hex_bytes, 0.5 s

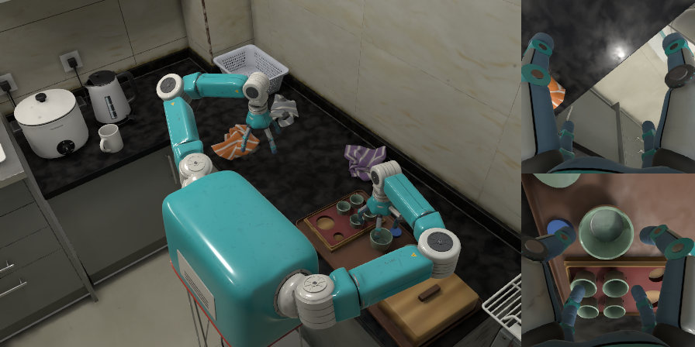R 290 1163 968, 0 100 0, -97 0 25, 86, tips 0 -50 123, 49 0 124, 0 49 123, -50 0 123. L -69 1017 1233, 0 100 1, 59 1 -81, 126, tips 0 73 123, 73 0 123, 0 -73 123, -73 0 123. Base. Camera 1259, -5 69 72, 100 7 0

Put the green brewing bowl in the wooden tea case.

8767628C1800800800517800800800800800800800800800800800800800800800800800800000800800800800800800800800800800800800800800800
